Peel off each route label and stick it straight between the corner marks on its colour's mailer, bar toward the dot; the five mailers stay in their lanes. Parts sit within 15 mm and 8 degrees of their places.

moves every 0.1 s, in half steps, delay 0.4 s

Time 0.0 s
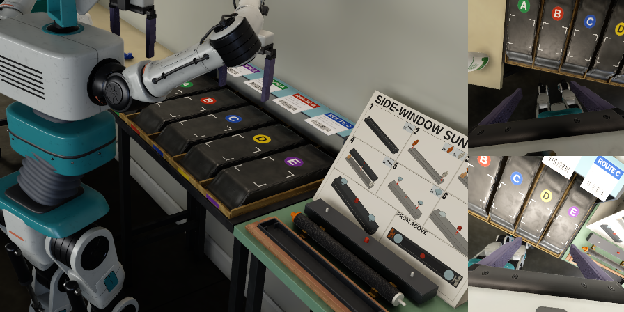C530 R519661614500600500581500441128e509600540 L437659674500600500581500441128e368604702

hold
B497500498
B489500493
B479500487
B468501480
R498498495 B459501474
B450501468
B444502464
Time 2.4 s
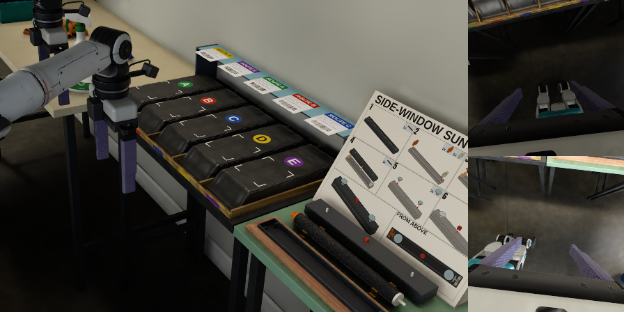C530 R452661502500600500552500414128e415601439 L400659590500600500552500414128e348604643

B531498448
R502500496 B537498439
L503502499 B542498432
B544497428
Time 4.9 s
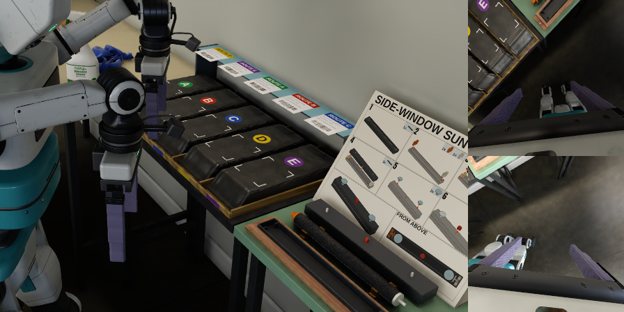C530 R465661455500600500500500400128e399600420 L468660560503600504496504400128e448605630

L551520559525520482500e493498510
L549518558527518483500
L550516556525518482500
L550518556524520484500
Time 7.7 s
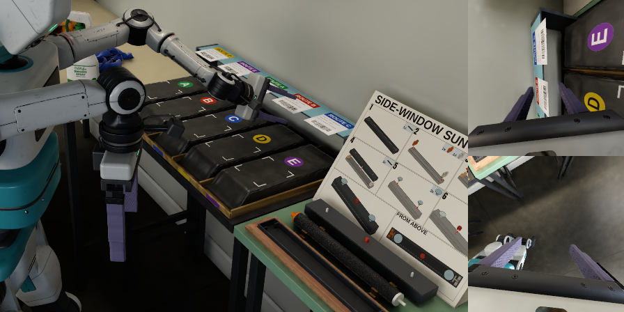C530 R465661455500600500500500400128e399600420 L558689652578543546471590467066e444634655

hold
hold
L500500500500500500460
L500500500500500500460
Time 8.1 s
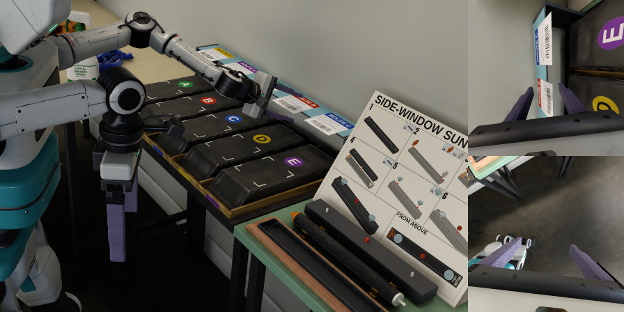C530 R465661455500600500500500400128e399600420 L562689654578543546471590466066e445635654

L500500500500500500460
hold
hold
L500500500500500500460
L500500500500500500474
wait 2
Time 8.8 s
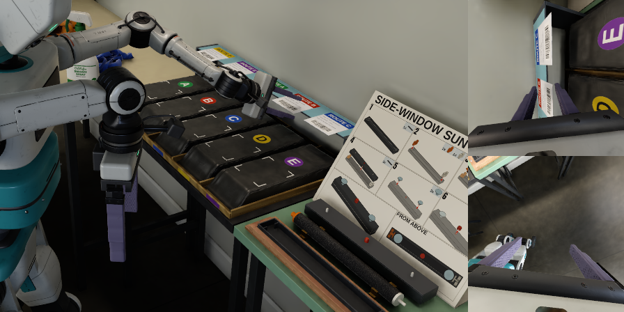C530 R465661455500600500500500400128e399600420 L562689654578543546471590466036e445635654

hold
L501502498
L496488494498500504500
L489466491496500505500
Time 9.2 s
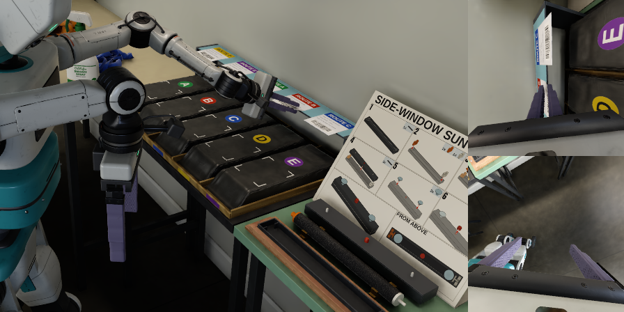C530 R465661455500600500500500400128e399600420 L562688654578542546471590467002e445635654

L473444486495502507500
L458432487498502510500
L439436491499500513500e460456527
L420444499498500514500e448460535
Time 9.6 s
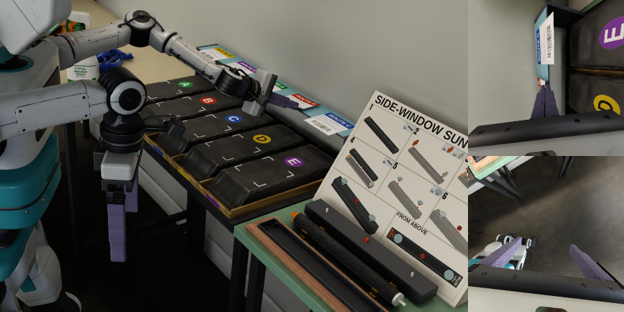C530 R465661455500600500500500400128e399600420 L561686654577544546470589466000e445634654

L408460513497500516500e432476547
L401478530497500516500e426494551
L401496545496500516500e419508553
L405510555493500517500e414518550
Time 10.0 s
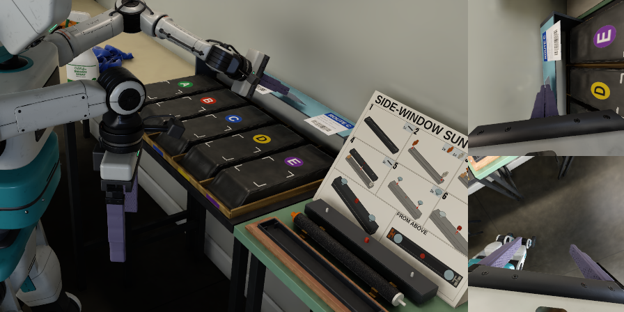C530 R465661455500600500500500400128e399600420 L550673652574550544463586465000e438626659

L409520561493500517500
L412528565493500517500
L416534566493500517500
L418536565494500515500
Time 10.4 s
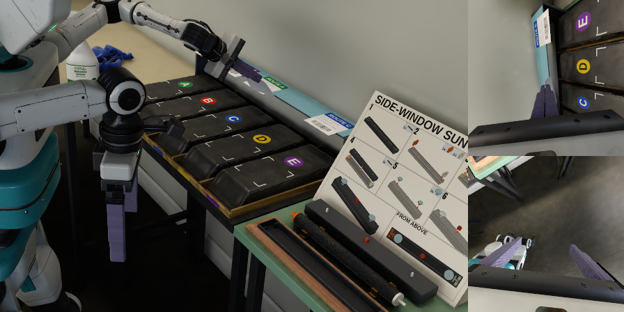C530 R465661455500600500500500400128e399600420 L529668659569559542453580463000e422624670

L420538566492500514500
L420542566492500514500
L420548562492500514500
L421552553492498514500
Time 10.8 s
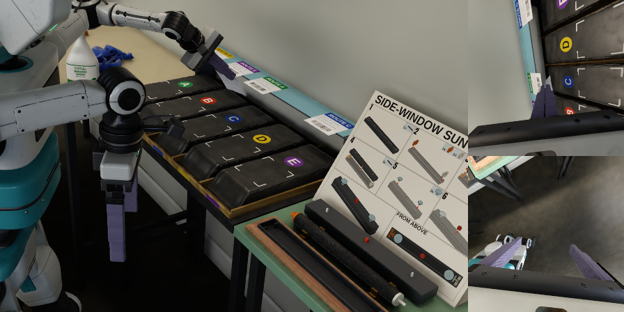C530 R465661455500600500500500400128e399600420 L511674673562569538444572459000e404633679

L422560541495498513500e438552493
L426564525495500511500e437554489
L437560506497500507500
L450554490498500504500
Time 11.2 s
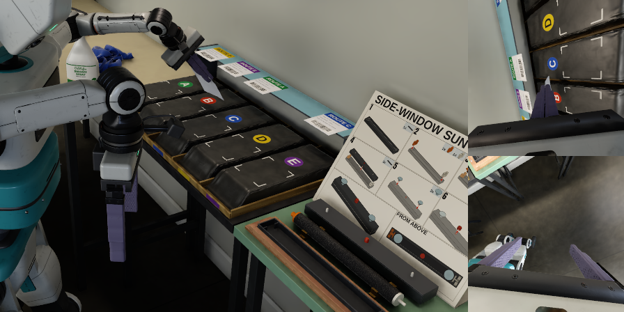C530 R465661455500600500500500400128e399600420 L493684687554577533437564455000e387646681

L461544484
L474532485
L487516490
hold
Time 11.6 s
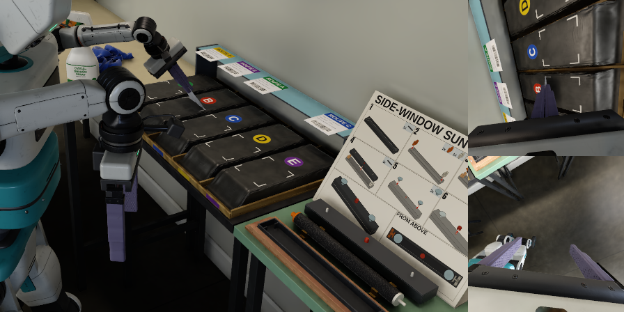C530 R465661455500600500500500400128e399600420 L478697691549581531433558454000e373657679

L500500500
hold
L500502500499500502500
L495516496
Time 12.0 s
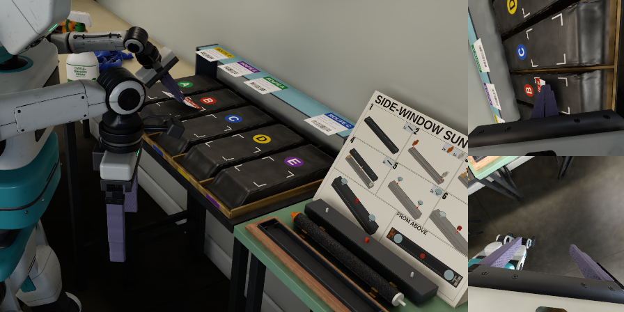C530 R465661455500600500500500400128e399600420 L474703688549581531433558453000e367660677

L490530493e492510494
L492536494e490512493
L494534498e493508495
L496534498
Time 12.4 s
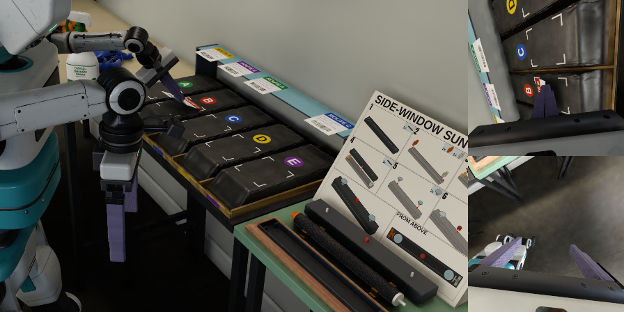C530 R465661455500600500500500400128e399600420 L473703688548582531433557453000e367660677

L498528499500500500513
L498518499
L498510499
L498508499494500504500
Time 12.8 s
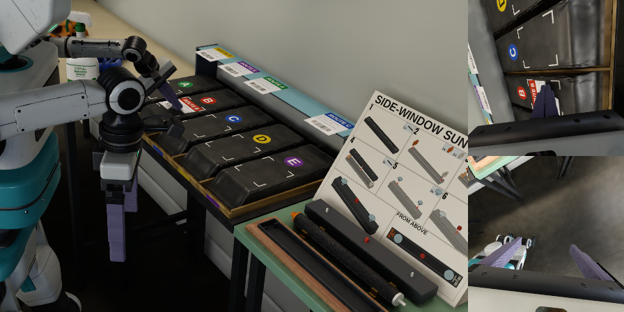C530 R465661455500600500500500400128e399600420 L472710687548582531433557453000e365662676

hold
hold
L500498500
hold
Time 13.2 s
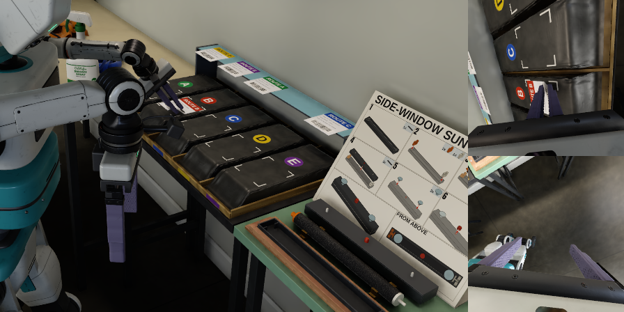C530 R465661455500600500500500400128e399600420 L472712687548582531433558454013e364662676

hold
L487496490
L472494479502500501500
L462496473e466520483
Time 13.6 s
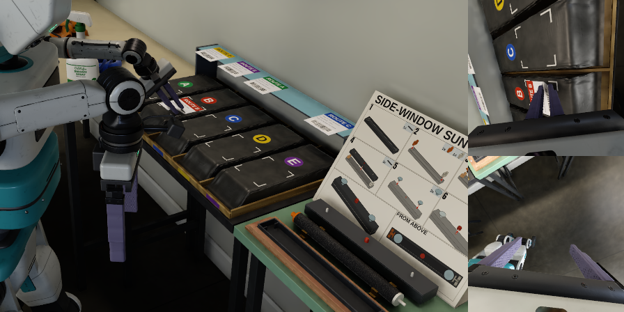C530 R465661455500600500500500400128e399600420 L472712687548582530433557453013e365661676

L462492473501500498528e465524479
L477468484502500496500e473514486
L495440496503500493540e493504495
L525424517506500485540e509498504
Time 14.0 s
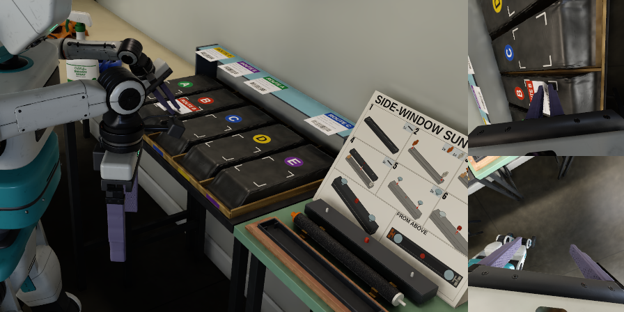C530 R465661455500600500500500400128e399600420 L468711684548582531432557453013e362662675

L552420537509498480540e528496512
L573436553510498476532e532492516
L587456561509498473500e534488517
L592474565507498473500e539486516
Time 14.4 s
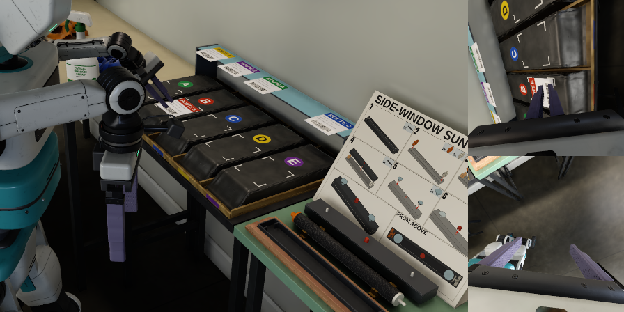C530 R465661455500600500500500400128e399600420 L464702682552579533435561454023e357666672

L594484566506498474500e545482517
L594492566507498479500e552466520
L592496565506500485500e560440523
L589498561504500491500e569430521
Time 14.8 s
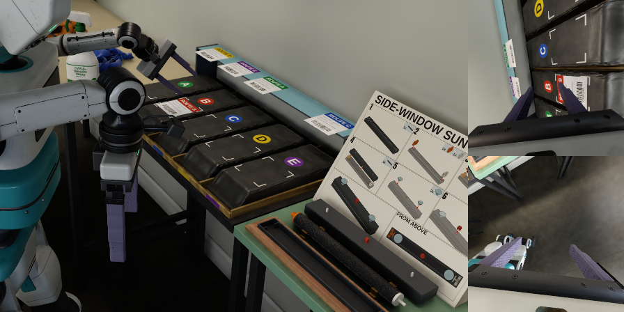C530 R465661455500600500500500400128e399600420 L481689693565566538448575458066e364664675

L583500557503500493500e573438513
L569502547
L554502538
L540502528
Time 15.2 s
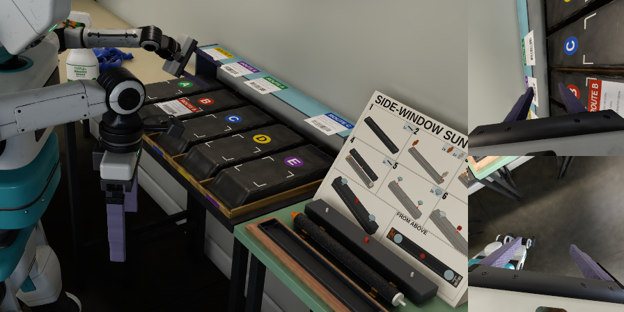C530 R465661455500600500500500400128e399600420 L501688707572556541459582460066e375655680

L528502521
L515502511
hold
hold
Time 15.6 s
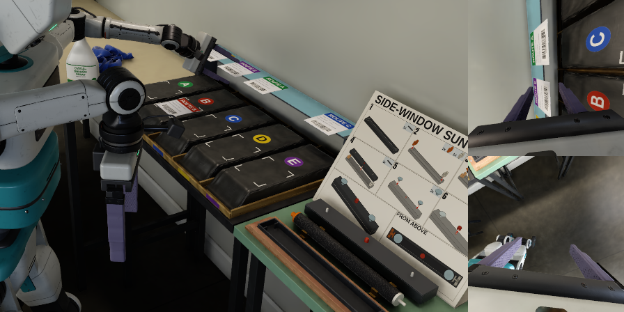C530 R465661455500600500500500400128e399600420 L515687717574554541461583461066e390644681

hold
hold
hold
hold
hold
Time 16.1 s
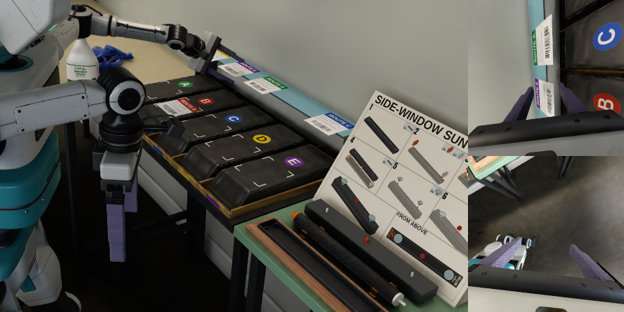C530 R465661455500600500500500400128e399600420 L518688718574554541461583461066e394642681

L497500501500500500460
L499500502500500500460
L500500500500500500460
hold
L500500500500500500460
L500500500500500500460
L500500500500500500474
hold
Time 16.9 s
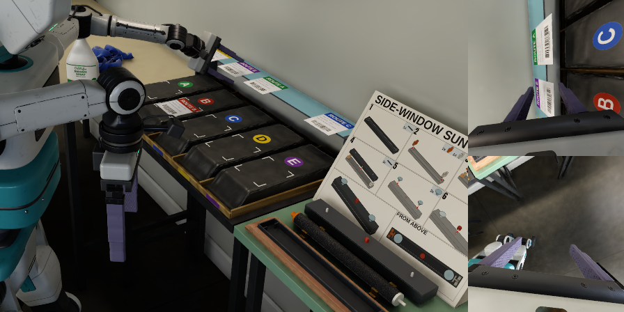C530 R465661455500600500500500400128e399600420 L518688719574554541461583461065e394642681

hold
hold
hold
hold
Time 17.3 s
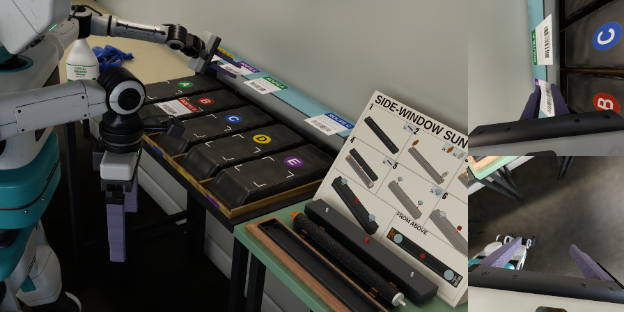C530 R465661455500600500500500400128e399600420 L518688718574554541461583461026e394642681

L498498495
L495480491497500503500
L487456479495500507500
L476438464497500507500
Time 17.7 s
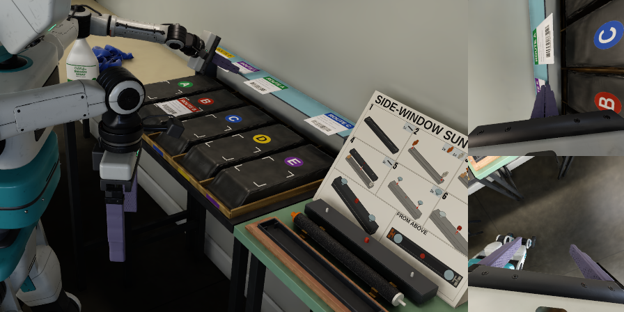C530 R465661455500600500500500400128e399600420 L518687719574553542461584462000e394642681

L475434450499500508500
L480442433499500508500
L489452413501502509500
L498466402501500509500
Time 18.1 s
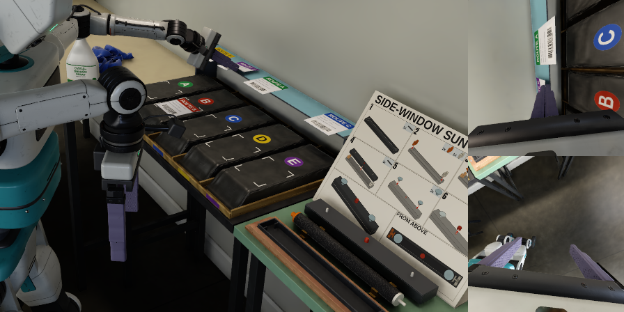C530 R465661455500600500500500400128e399600420 L516681716572556541459582461000e392643681

L511482396501500509500
L523496395499500508500
L529502395497500507500
L532508398497500507500
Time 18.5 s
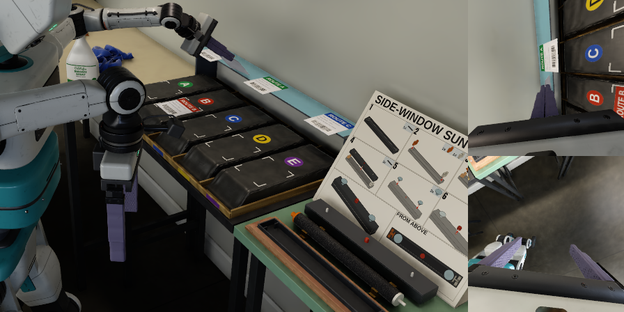C530 R465661455500600500500500400128e399600420 L512670703569559541454580461000e391642681

L536512400499502508500e572454474
L538516401498502506500
L539516402498500506500
L541522402497500507500
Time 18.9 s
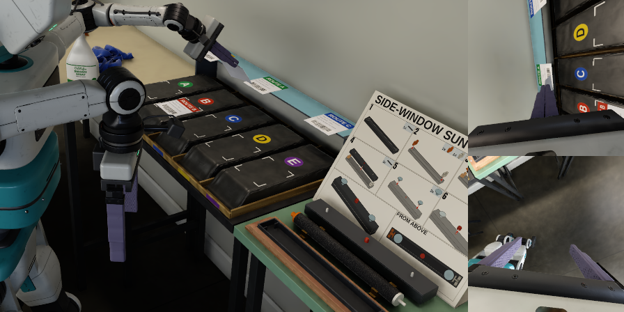C530 R465661455500600500500500400128e399600420 L516668680566563541450577460000e402635679

L543522403497502507500
L542524405496502505500e575480445
L542524405496500505500e574482438
L540526404496500505500e572488433
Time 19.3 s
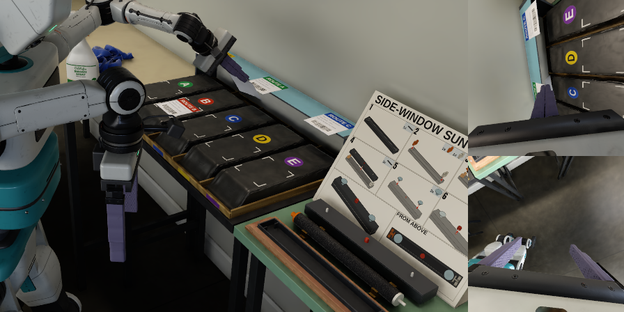C530 R465661455500600500500500400128e399600420 L523671659563567540446574460000e418627672

L540528404496502505500e566496432
L540532406498502506500e563504427
L537536407497500507500e561510424
L533538406495500507500e554514423
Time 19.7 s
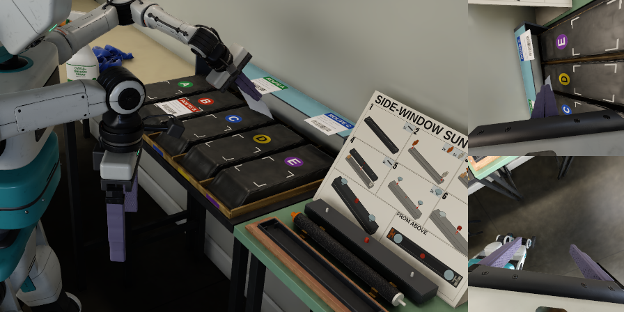C530 R465661455500600500500500400128e399600420 L534677635559572538442570458000e439621656

L526544409496502505500e546520428
L512552414496502505500e536524435
L498554428
L485552444497500501500
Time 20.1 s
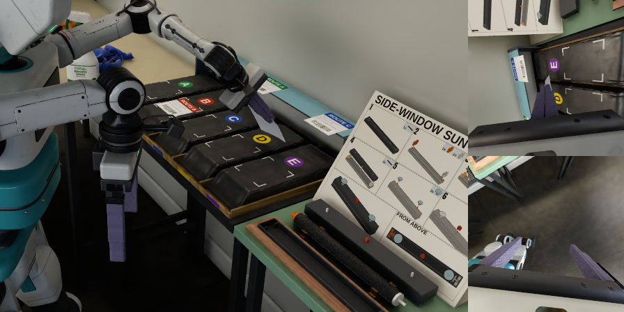C530 R465661455500600500500500400128e399600420 L541683617556575536439566457000e449622643

L477546462497500501500
L475538476
L482524486
L492510494
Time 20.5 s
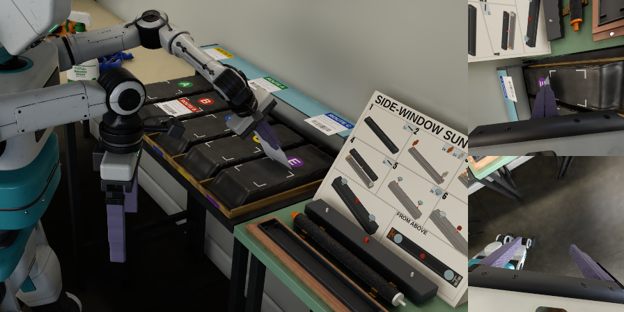C530 R465661455500600500500500400128e399600420 L544694598553578534436563455000e458627629

hold
hold
hold
hold
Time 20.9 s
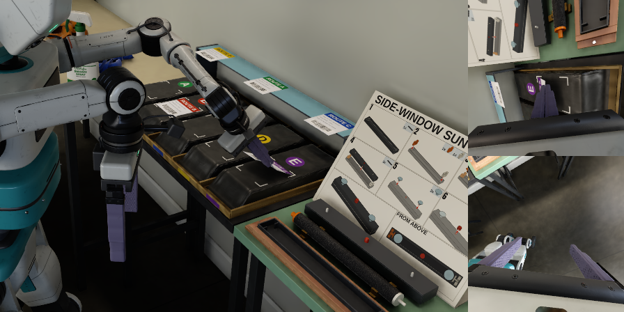C530 R465661455500600500500500400128e399600420 L539702592552578533436562454000e459630627

hold
L502498501
hold
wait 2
L493520495501500503500
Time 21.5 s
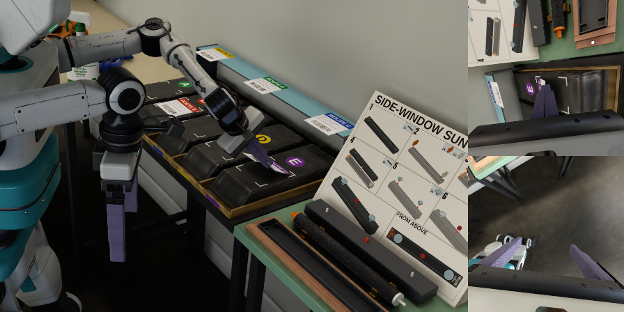C530 R465661455500600500500500400128e399600420 L539702592552578533436562454000e459631627

L488540493
L492544494
L495534496500502500500e505512493
L496530498e502506496
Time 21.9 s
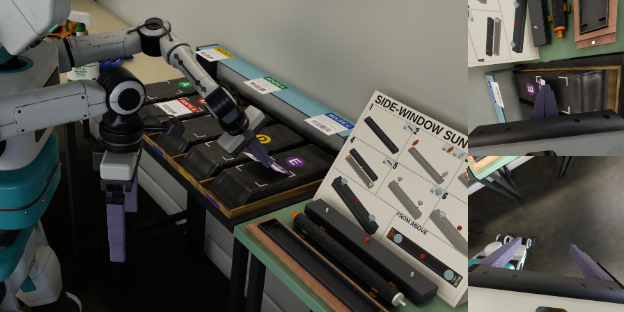C530 R465661455500600500500500400128e399600420 L539702592552578533436562454000e459630627

L498526499500500500513
L498522499
L500514500
L500512500
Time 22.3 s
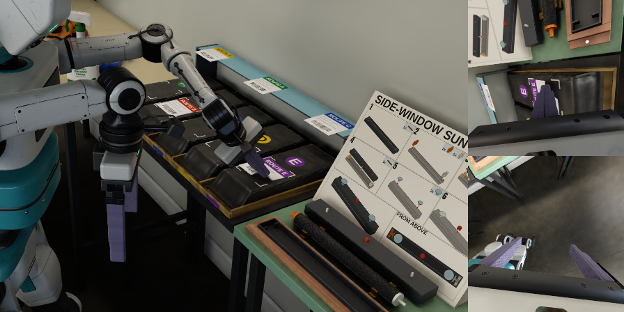C530 R465661455500600500500500400128e399600420 L537710591551579534435561455000e460634626

hold
hold
hold
hold
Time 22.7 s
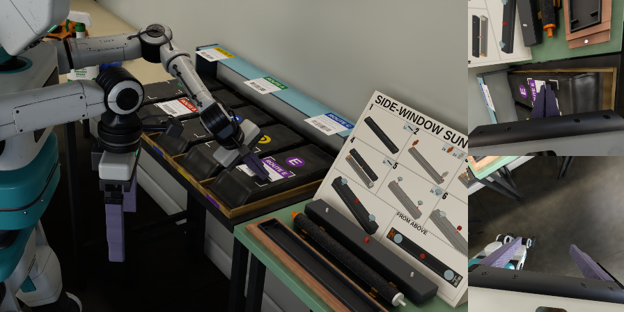C530 R465661455500600500500500400128e399601420 L537712590552578534436562456012e460634625

hold
L485496489
L470492479498500499500
L460492470
L460492472500500500523
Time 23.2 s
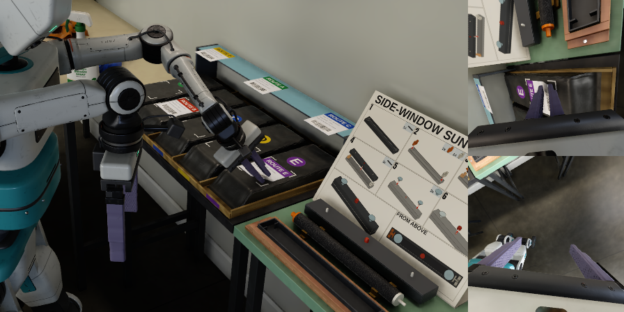C530 R465661455500600500500500400128e399601420 L537712591551579534435561455013e460635625

L472472479503500497500
L492448494505500493540
L518430514508500486540
L541424531510500481530e491464505
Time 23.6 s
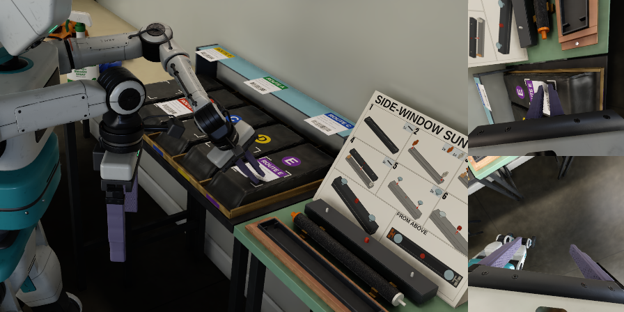C530 R465661455500600500500500400128e399601420 L532711587552579533436561454013e460633626

L560436543511498474500e494474504
L570452549511498470500e498494506
L577472554511498468500e501508503
L581482556511498468500
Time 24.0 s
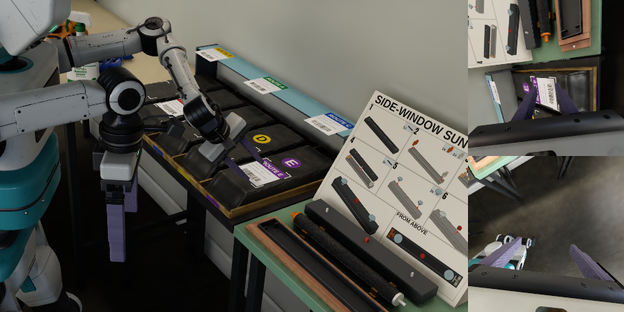C530 R465661455500600500500500400128e399601420 L530701586557574536439567457054e459629626

L583490557512498472500
L584494557510498476500
L583498557506498481500
L581500556505500487500e508528486
